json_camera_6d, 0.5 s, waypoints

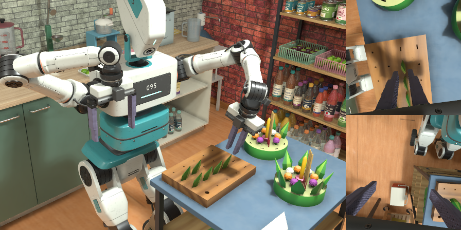R -189 49 1297, -3 89 46, 75 -28 60, 128. L 219 121 1483, -21 77 60, 68 55 -48, 22. Base. Camera 1752, 3 -89 -46
{"right": {"position": [-0.189, 0.049, 1.297], "rotation": [-0.661, -0.362, 0.657, 0.750, -0.285, 0.597], "gripper": 0.128}, "left": {"position": [0.219, 0.121, 1.483], "rotation": [0.700, -0.313, 0.641, 0.683, 0.554, -0.476], "gripper": 0.022}, "base": [0.000, 0.000, 0.000]}

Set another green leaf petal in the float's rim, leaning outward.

{"right": {"position": [-0.189, 0.049, 1.297], "rotation": [-0.661, -0.362, 0.657, 0.750, -0.285, 0.597], "gripper": 0.128}, "left": {"position": [0.204, 0.174, 1.524], "rotation": [0.701, -0.313, 0.641, 0.683, 0.554, -0.476], "gripper": 0.022}, "base": [0.000, 0.000, 0.000]}
